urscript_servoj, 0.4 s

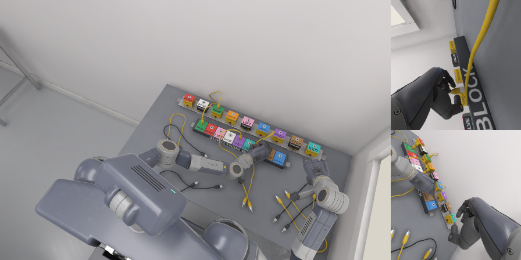R joints 80 55 -54 99 71 -78 -39, 492 -402 227, 29 -11 -95, 81 56 18, 10, tips 18 29 106, 17 65 108, 6 44 74, -10 40 66, -22 39 60. L joints -22 55 -84 42 -33 -44 42, 624 -191 57, 88 24 -41, -34 92 -18, 10, tips 17 -29 106, 17 -65 108, 6 -43 74, -10 -40 66, -21 -39 59. Torso joints 642. Base. Camera -15 -200 1236, 42 24 -87, 45 -89 -3
servoj([1.3991, 0.9551, -0.9360, 1.7283, 1.2456, -1.3692, -0.6883]) # right
rq_move(228) # right
set_thumb([0.018, 0.029, 0.106]) # right
set_index([0.017, 0.065, 0.108]) # right
set_middle([0.006, 0.044, 0.074]) # right
set_ring([-0.010, 0.040, 0.066]) # right
set_little([-0.022, 0.039, 0.060]) # right
servoj([-0.3820, 0.9612, -1.4740, 0.7293, -0.5768, -0.7762, 0.7417]) # left
rq_move(227) # left
set_thumb([0.017, -0.029, 0.106]) # left
set_index([0.017, -0.065, 0.108]) # left
set_middle([0.006, -0.043, 0.074]) # left
set_ring([-0.010, -0.040, 0.066]) # left
set_little([-0.021, -0.039, 0.059]) # left
set_torso([0.642])
set_base([0.000, 0.000, 0.0000])

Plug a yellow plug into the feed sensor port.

servoj([1.3990, 0.9577, -0.9342, 1.7290, 1.2474, -1.3711, -0.6867]) # right
rq_move(227) # right
set_little([-0.021, 0.040, 0.059]) # right
servoj([-0.3205, 0.9840, -1.4803, 0.9874, -0.4557, -0.9409, 0.5602]) # left
set_index([0.017, -0.065, 0.107]) # left
set_torso([0.641])
set_base([0.000, 0.000, -0.0002])
